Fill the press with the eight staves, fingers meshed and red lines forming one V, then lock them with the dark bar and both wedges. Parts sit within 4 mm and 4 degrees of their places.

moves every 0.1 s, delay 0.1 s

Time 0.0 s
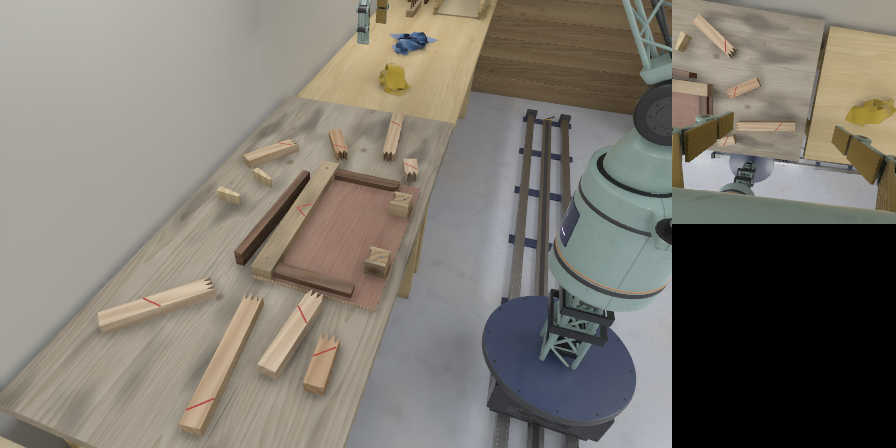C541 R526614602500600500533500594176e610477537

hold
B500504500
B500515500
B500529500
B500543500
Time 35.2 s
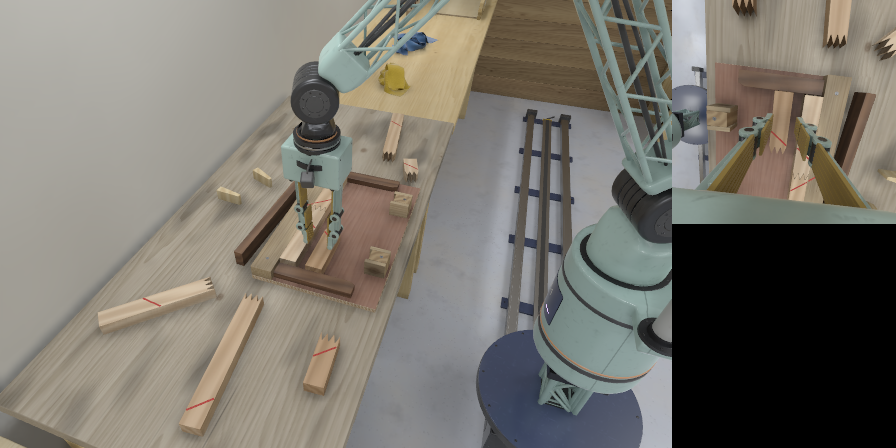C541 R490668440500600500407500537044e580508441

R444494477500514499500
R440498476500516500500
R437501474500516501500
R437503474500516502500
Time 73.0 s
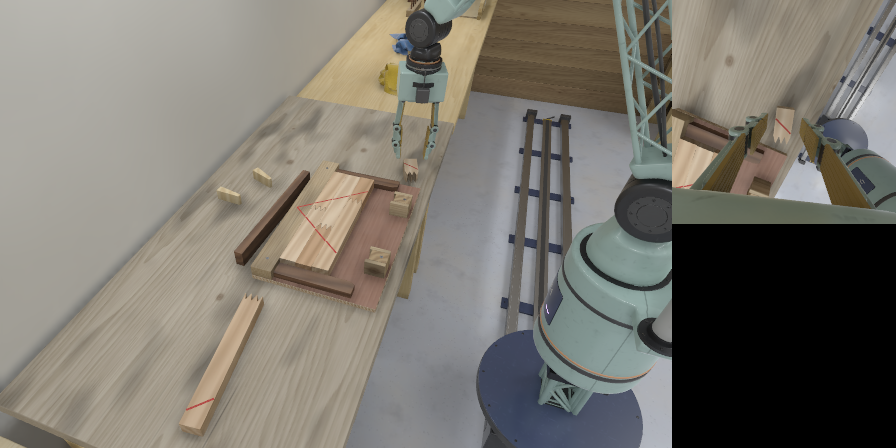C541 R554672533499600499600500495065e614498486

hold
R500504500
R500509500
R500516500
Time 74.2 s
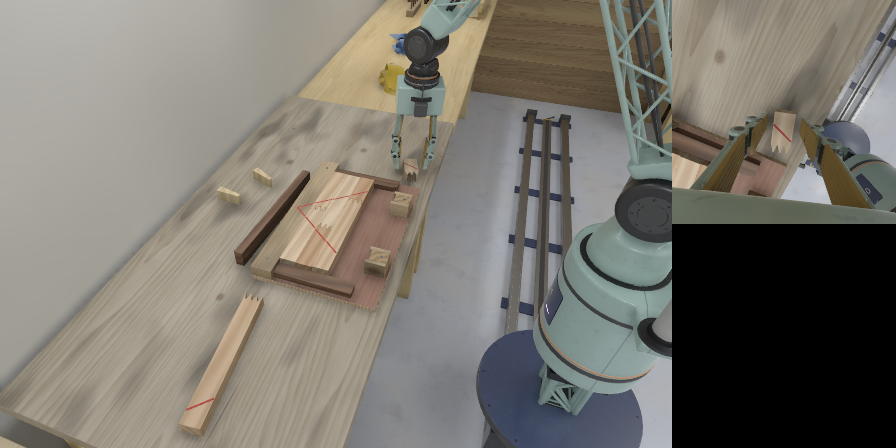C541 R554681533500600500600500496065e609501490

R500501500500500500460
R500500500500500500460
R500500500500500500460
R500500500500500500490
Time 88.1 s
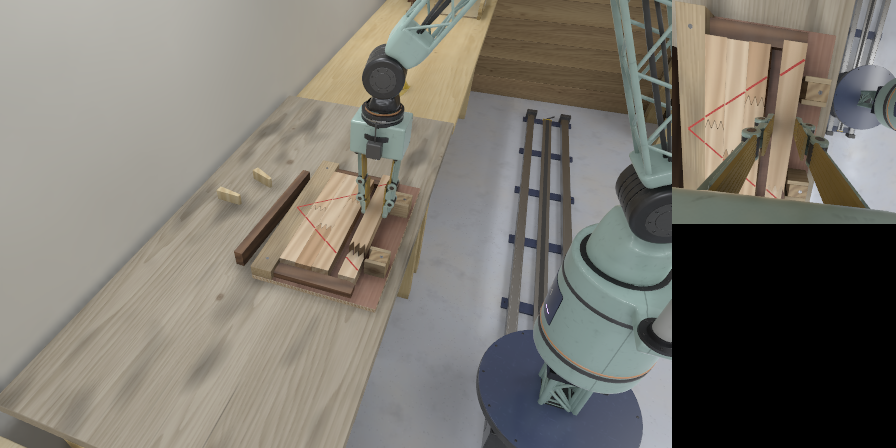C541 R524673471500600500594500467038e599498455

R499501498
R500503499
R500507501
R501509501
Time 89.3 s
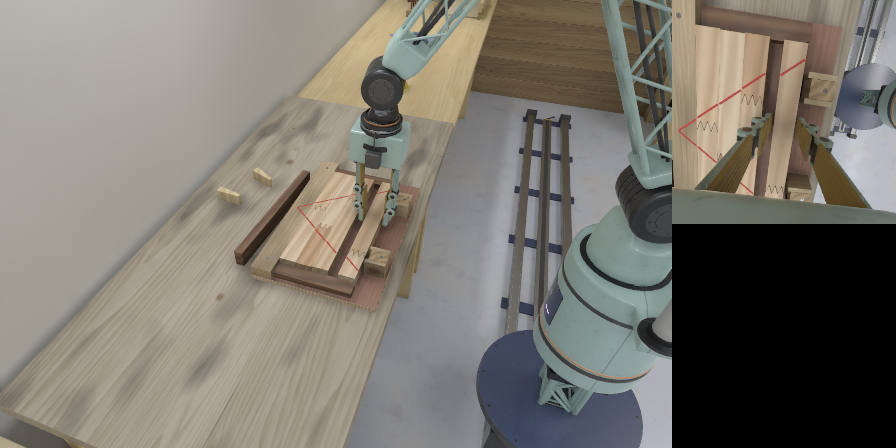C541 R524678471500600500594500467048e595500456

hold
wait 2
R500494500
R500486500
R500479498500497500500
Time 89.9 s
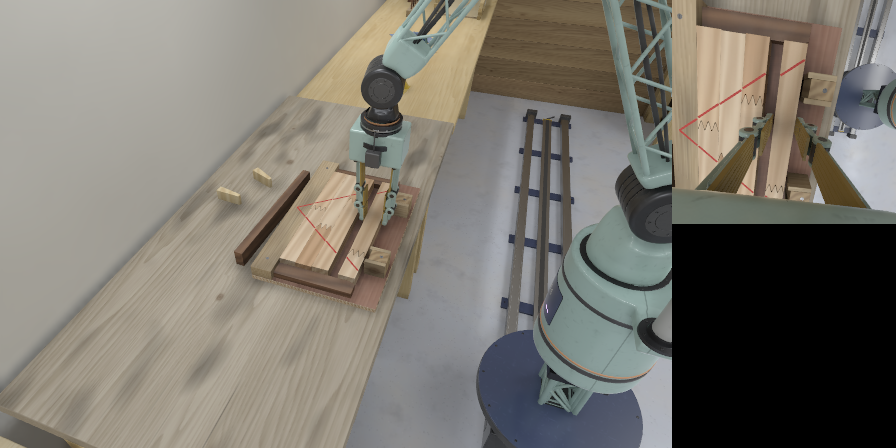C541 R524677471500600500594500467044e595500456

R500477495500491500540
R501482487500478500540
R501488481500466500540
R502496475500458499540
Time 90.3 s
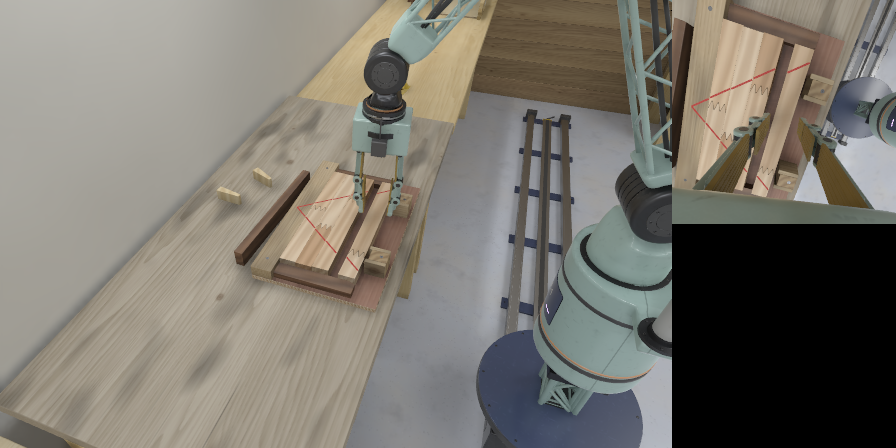C541 R524668467499600500599501488063e602496453

R502500474499455499540
R501503473499453499540
R501503474499453500540
R502506473499453500540
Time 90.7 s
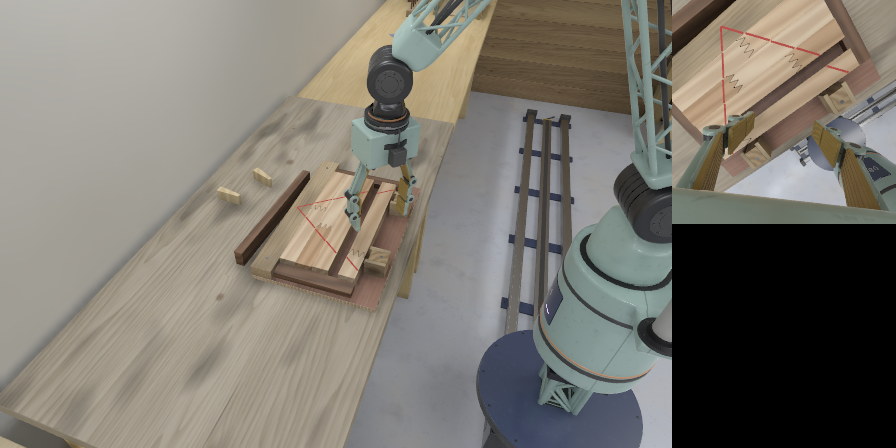C541 R525668456500600501585499553121e603496448

R502509475499455500540
R501514479499464500500
R501517485499474500500
R501523493499486500500
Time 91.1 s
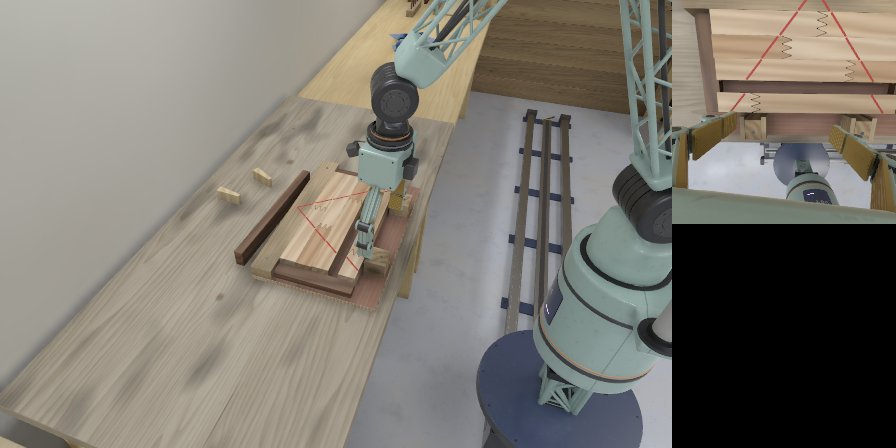C541 R526673446500600501541499591168e601496443

R500528498
R497524501
R493514503
R489504504
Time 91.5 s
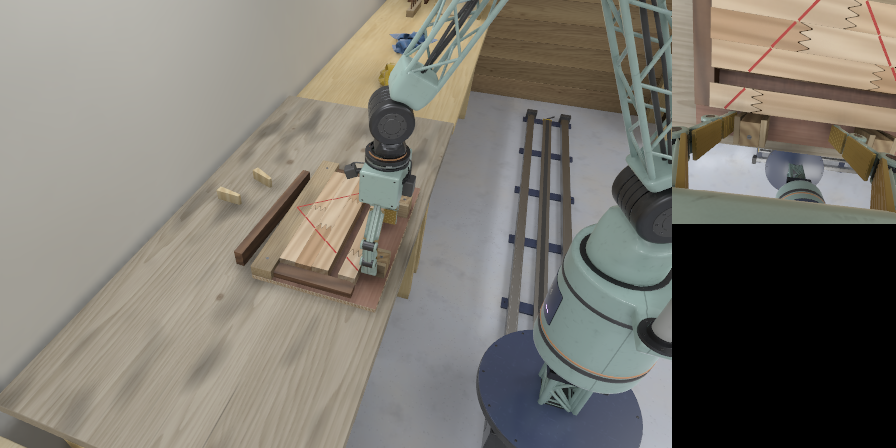C541 R525683446500600500533500594168e593501443

R487502505
R486500505
R487500505
R493501503
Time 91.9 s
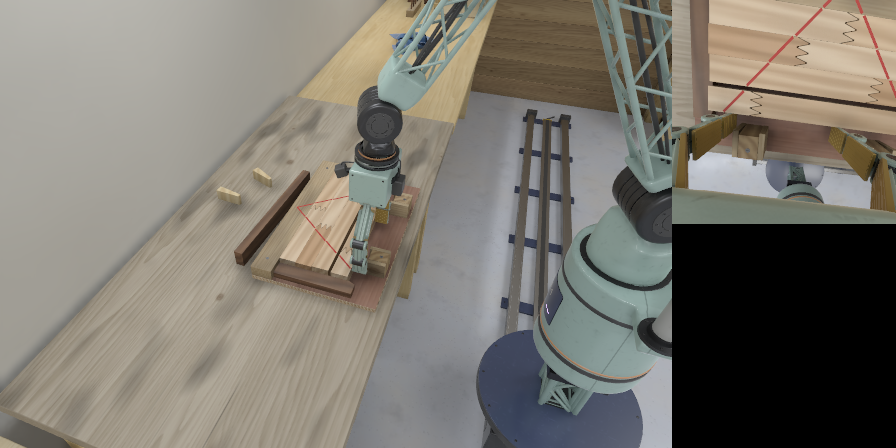C541 R520684447500600500534500594168e589503444

R497500501
hold
R499500500
R499500500500500500500
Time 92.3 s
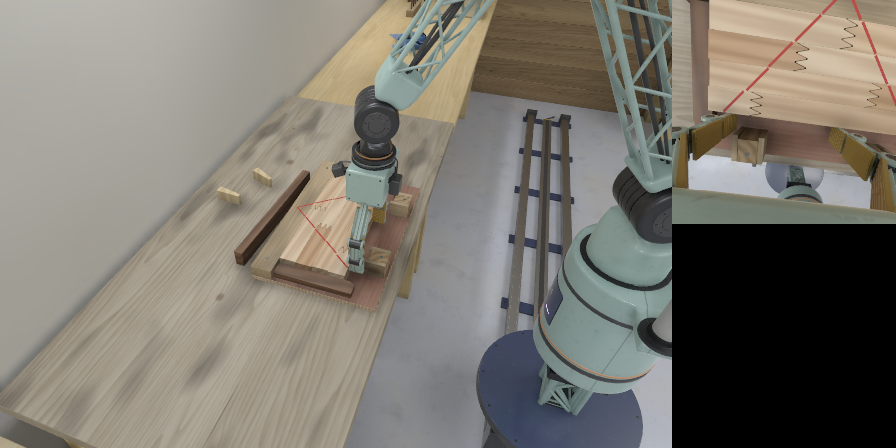C541 R519684448500600500534500594168e588503445

hold
hold
R501495500
R504489499
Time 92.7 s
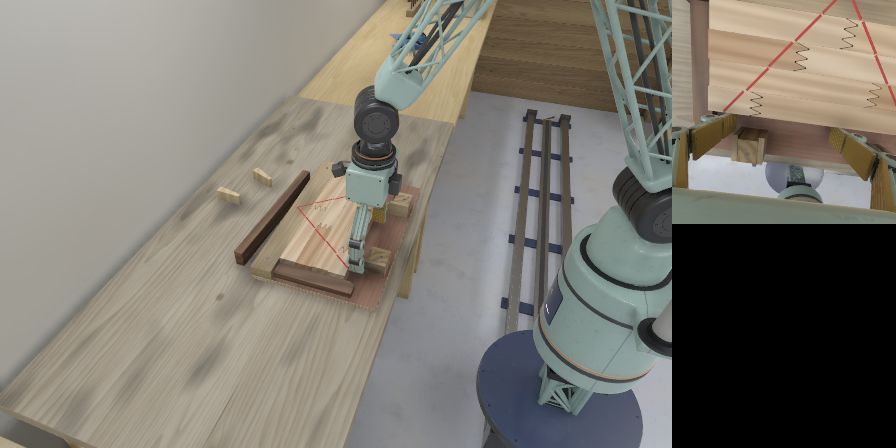C541 R519684448500600500534500594168e588503445

R504474499
R500460500500499500460
R491454505500493500460
R480458511500484499460
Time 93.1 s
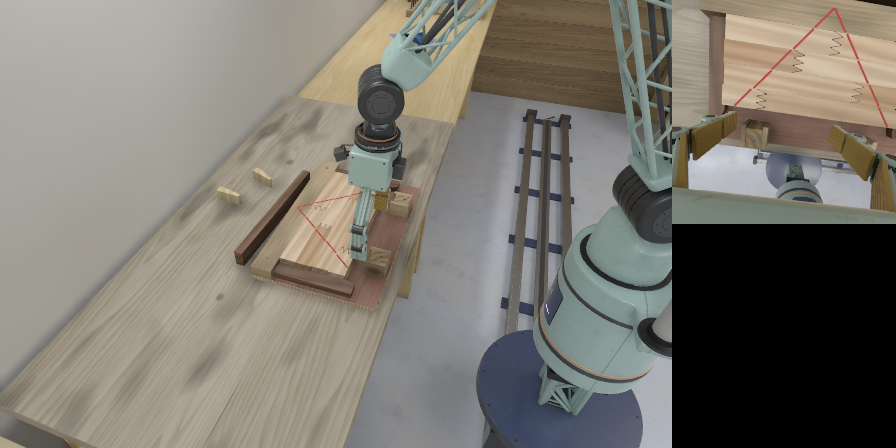C541 R519671448499600500532500595165e596499444

R466470518500475499460
R455481524500468499460
R450492527500464499460
R449498528500462500460
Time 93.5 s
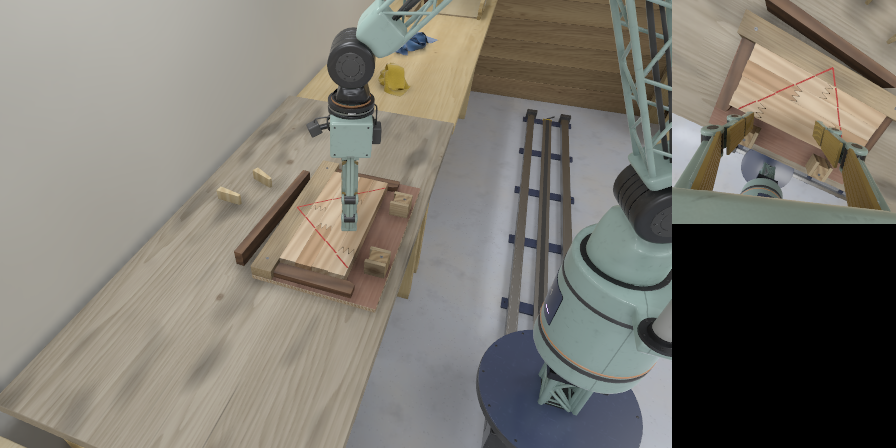C541 R504659456500600500494500600109e597498447

R449501528500462501460
R447502529501462502460
R447503529501461502460
R447505529501461502474
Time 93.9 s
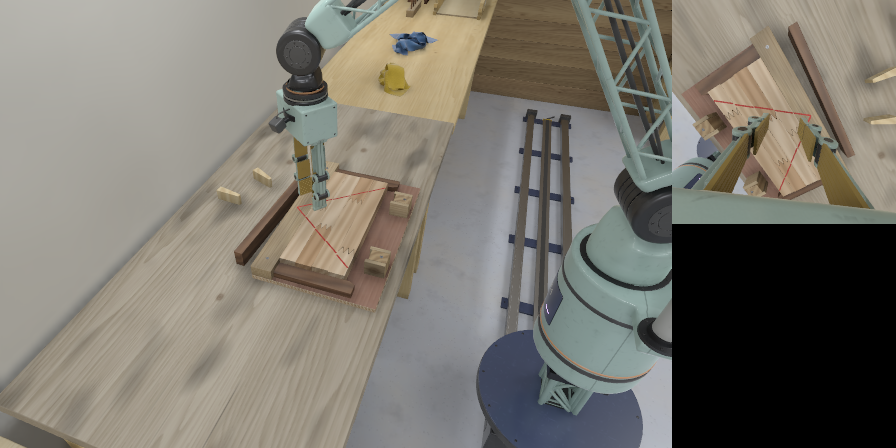C541 R483659467502600499442502581051e581508453

R449510528501463502500
R459516522501470502500
R471520516501479503500
R485521509501489503500
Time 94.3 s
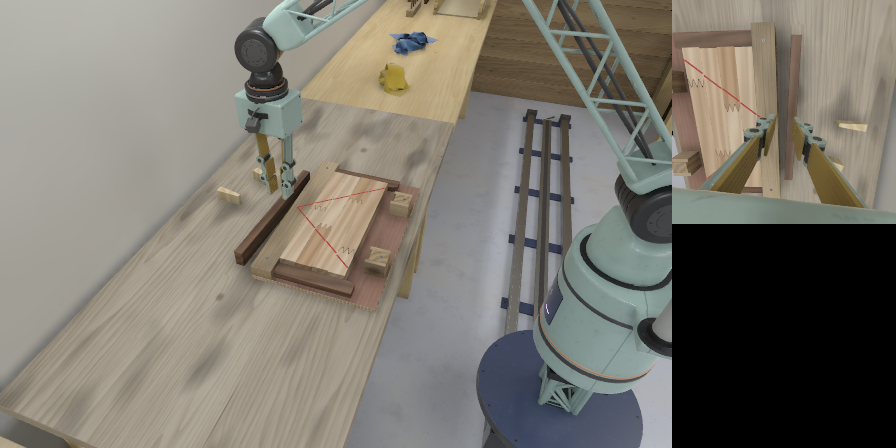C541 R464663477503600499411503545032e565520459

R495517503
R500510500
hold
hold
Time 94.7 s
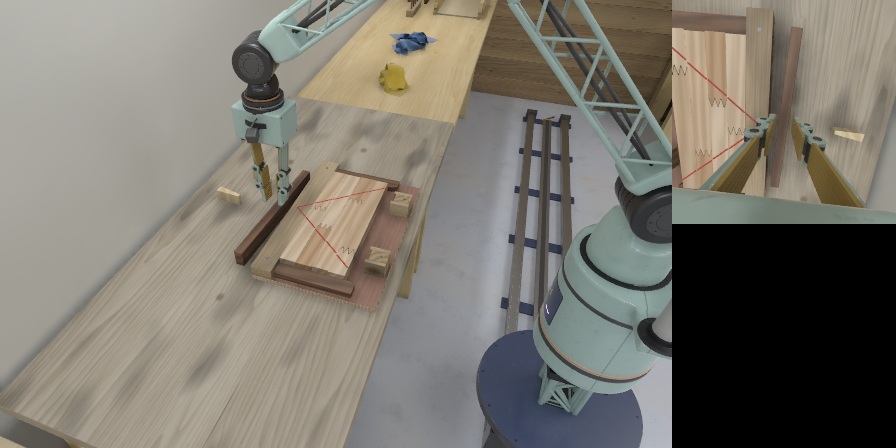C541 R462669478501600500408501539032e561524460

hold
hold
hold
R500504500
R500508499
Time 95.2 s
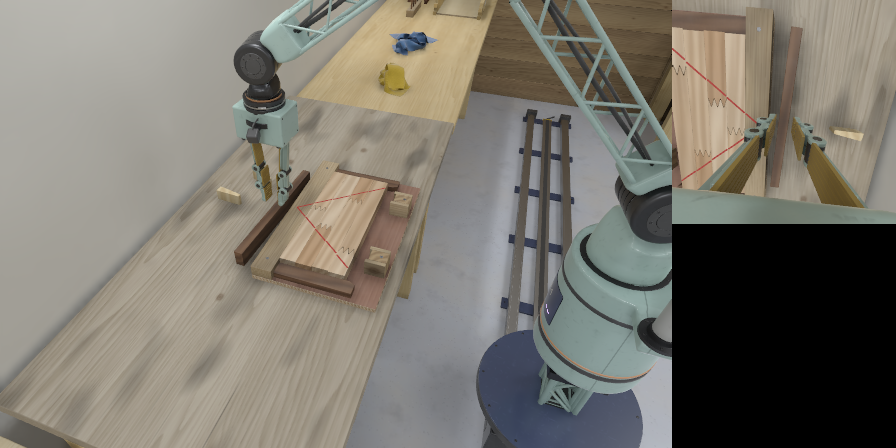C541 R462669478500600500408500539032e561524460

R499514499
R499517499
R499516500
R500511500
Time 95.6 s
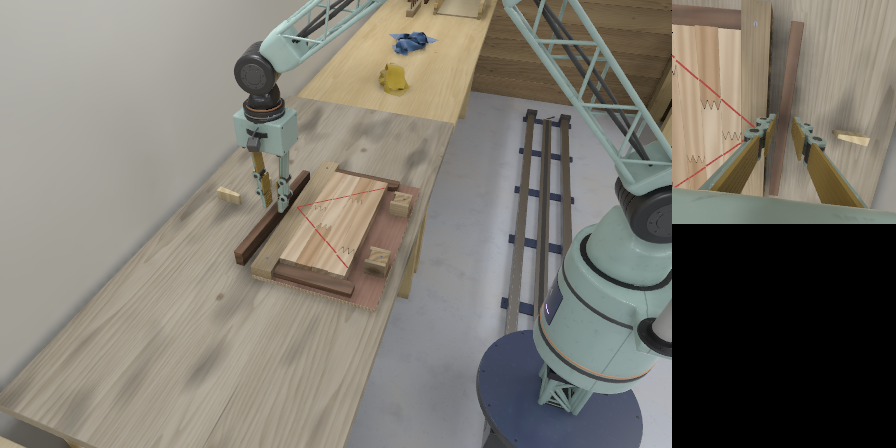C541 R461675478500600500408500539032e559526460

hold
hold
hold
R500500500500500500468
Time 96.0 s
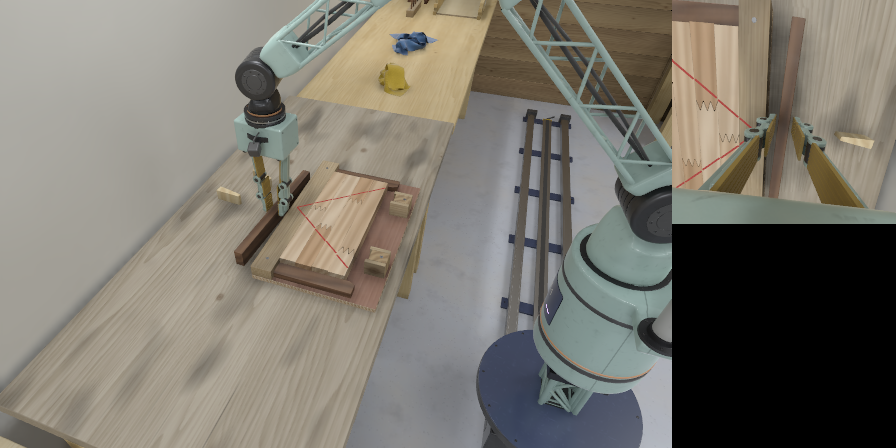C541 R461677478500600500408500539032e558527461

R500501500
hold
hold
hold
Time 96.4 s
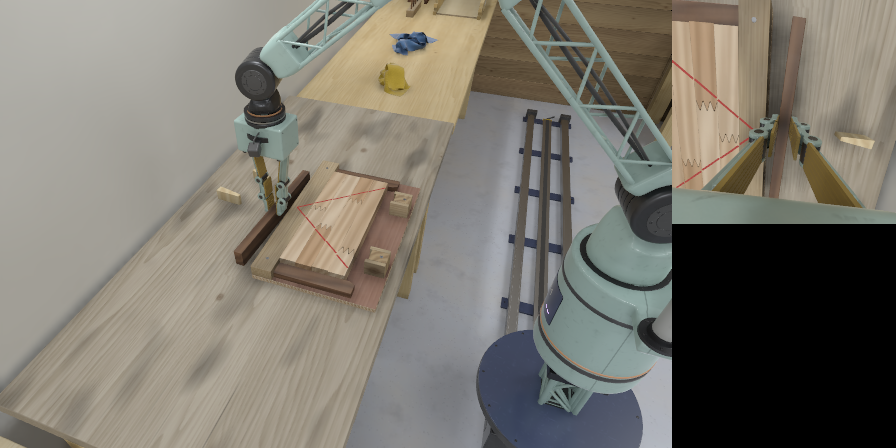C541 R461677478500600500408500539022e558527461

hold
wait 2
R500494500
R500486500
R501471500
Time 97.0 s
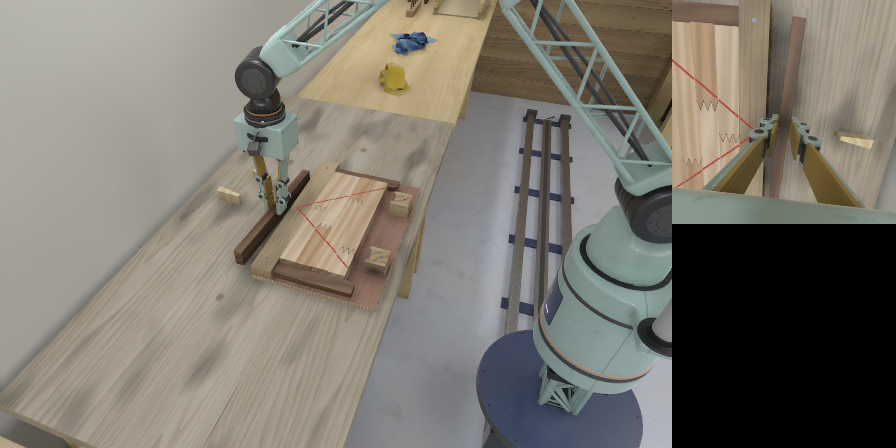C541 R461676478500600500408500539021e558527460

R504460499
R516456495
R530461491500499500500
R545471487500498499500
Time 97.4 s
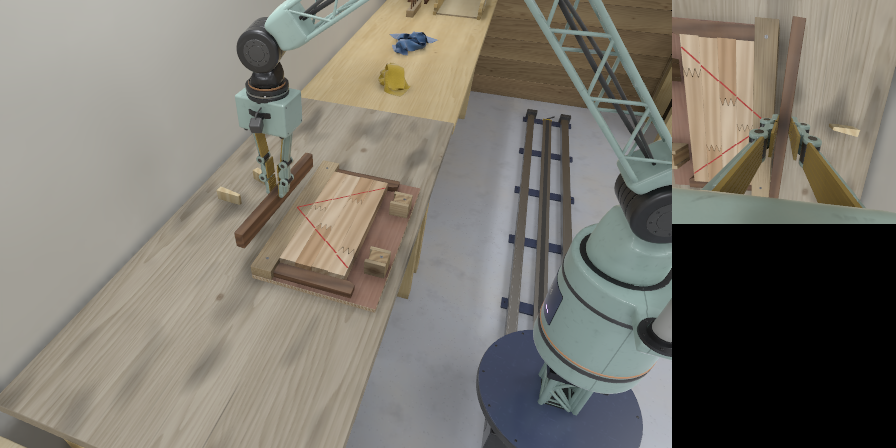C541 R466660477499600500408499539021e566520459

R553480485500498499500
R557490484
R559494483499498498500
R559498483499498497500
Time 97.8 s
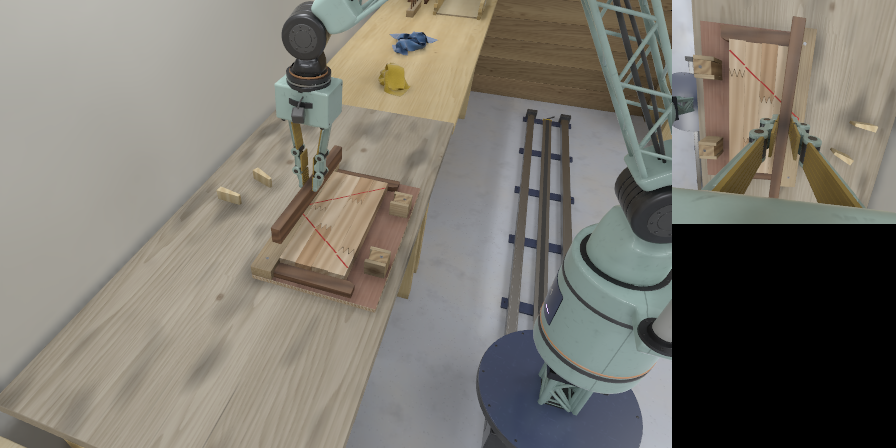C541 R488653471497600501407497537021e585505455

R560499483499498497500
R558502483
R555505484499499497500
R543512487499499497500
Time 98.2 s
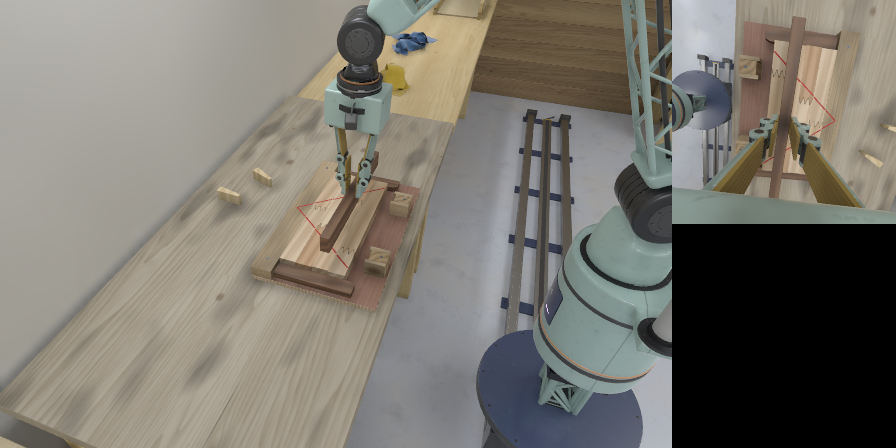C541 R513653464497600500406497535021e604495451

R530517491
R514518496
R505515499500499498500
R500509500
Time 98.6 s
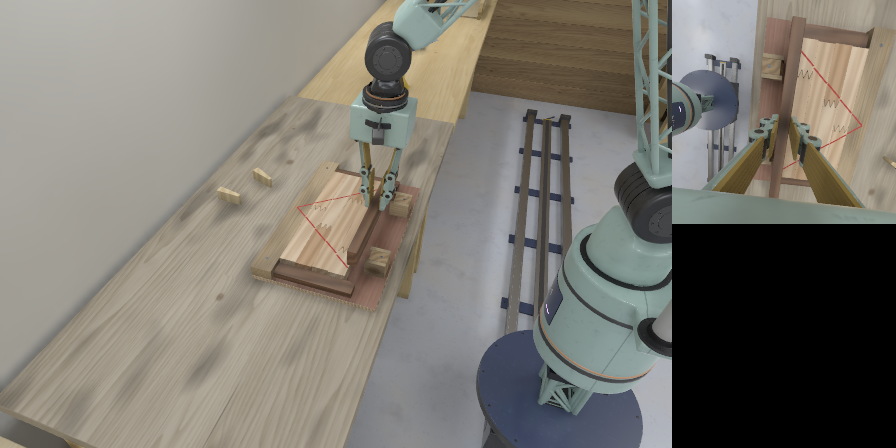C541 R524660461500600500406500534021e609493449

R499503500500500500500
hold
R500500500
hold
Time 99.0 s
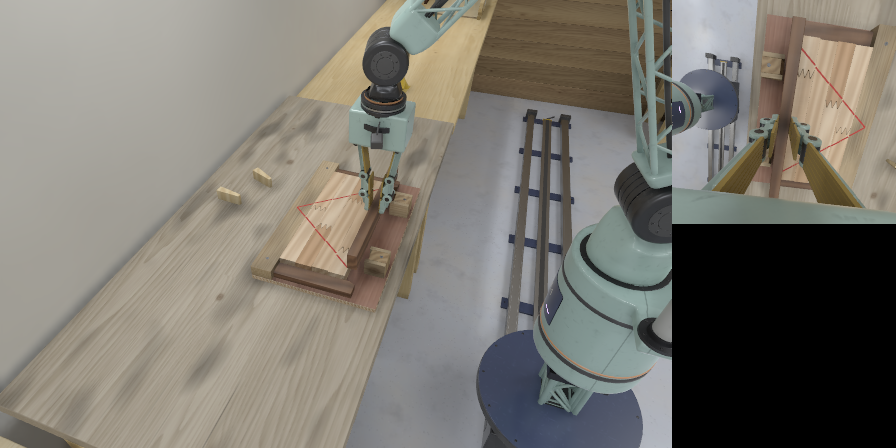C541 R523661461500600500406500533021e607494450

hold
R501501500
R501505499
R501510499
R500513500
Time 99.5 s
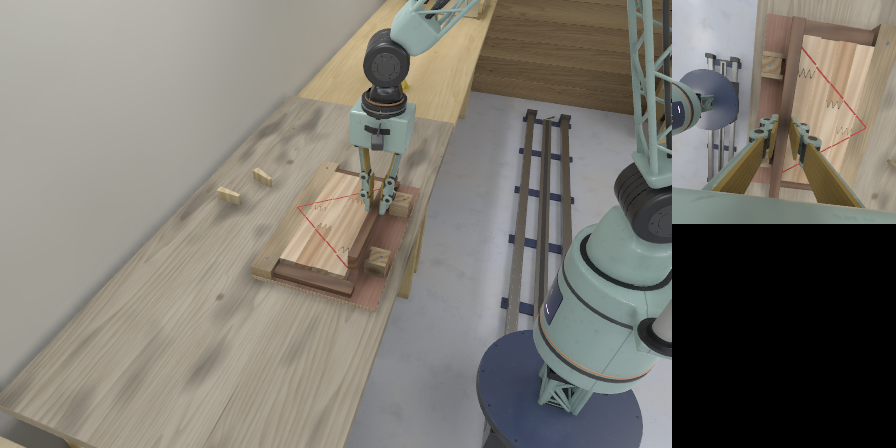C541 R524663461500600500406500533021e606494450

R500515501
R500516500
R500516500
R500514500
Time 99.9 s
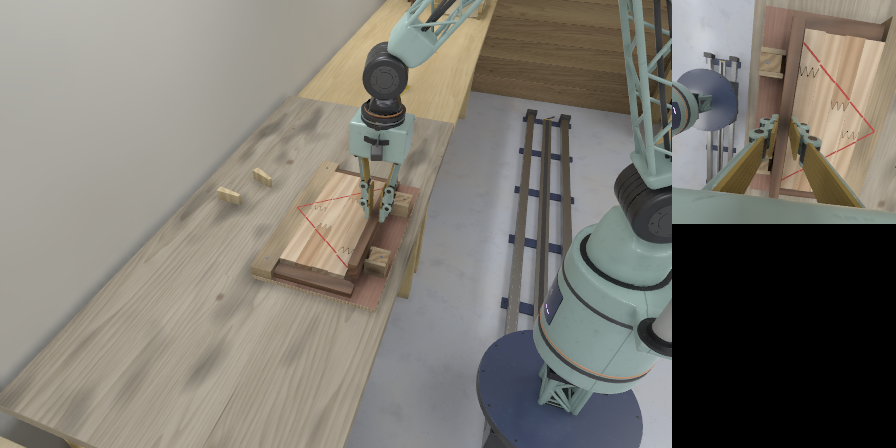C541 R524669461500600500406500534021e601496450

R500509500
R499505500
R497502501
R496501502
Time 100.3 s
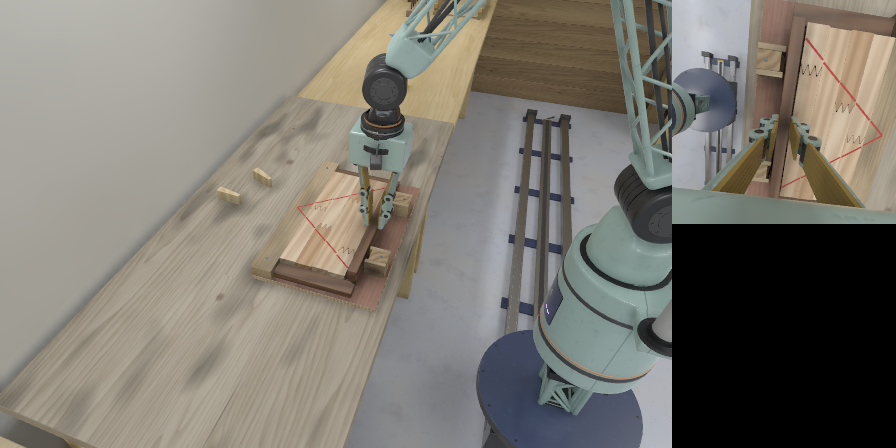C541 R523674461500600500406500533021e598498451

hold
R499500500500500500513
hold
hold
